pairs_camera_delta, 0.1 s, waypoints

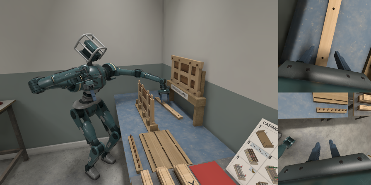R -300 45 1061, 32 95 0, 29 -10 -95, 30. L 271 88 1641, 13 99 -1, -95 12 -28, 67. Base. Camera 692, -3 -94 -33

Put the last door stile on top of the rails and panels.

R: position x=+0 y=+0 z=-1 | L: position x=+1 y=+24 z=+8 rotation rx=+0.2 ry=+0.5 rz=-0.3 | base forward=+0 left=+0 turn_left=+0.0
